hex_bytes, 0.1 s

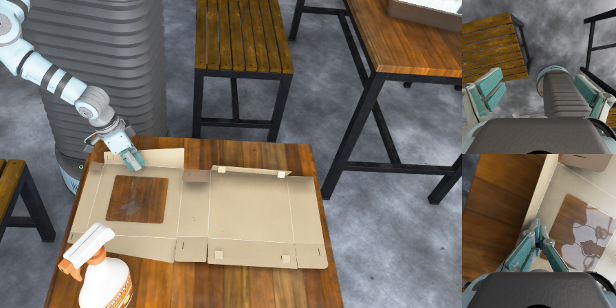R -176 877 727, 36 93 0, 38 -14 -91, 0. L 188 651 1396, 0 100 0, -15 0 -99, 120. Camera 1610, 7 74 67, 100 -10 0

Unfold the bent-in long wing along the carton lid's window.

8127E78007E17C9744FFF800801800800800800000
